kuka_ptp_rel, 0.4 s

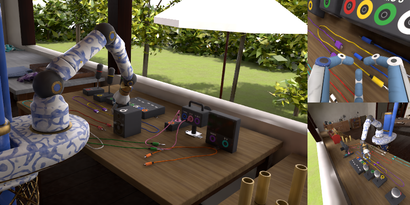R joints -8 53 7 92 49 34 68, 573 250 797, 8 54 -84, -11 -83 -54, 27, tips 0 -22 133, 18 11 132, -19 11 133. Torso joints 513. Base. Camera -429 -1058 1376, 67 68 -31, 72 -69 5

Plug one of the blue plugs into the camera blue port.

PTP_REL {A1 -0.18, A2 0.56, A3 -0.16, A4 -0.51, A5 -0.19, A6 0.25, A7 0.14}
